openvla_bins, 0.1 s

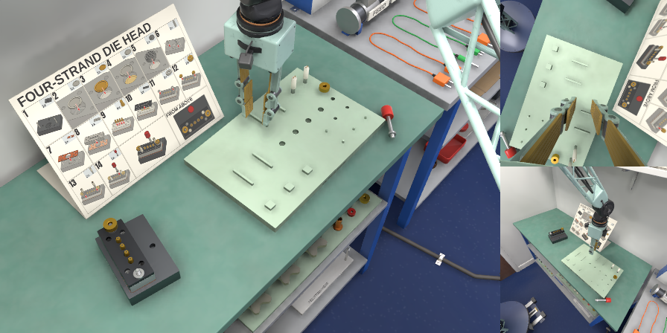R 17 -128 1261, -1 62 79, -87 -39 30, 40. Camera 1041, 0 -61 -79

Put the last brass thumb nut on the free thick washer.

142 118 136 128 119 117 57
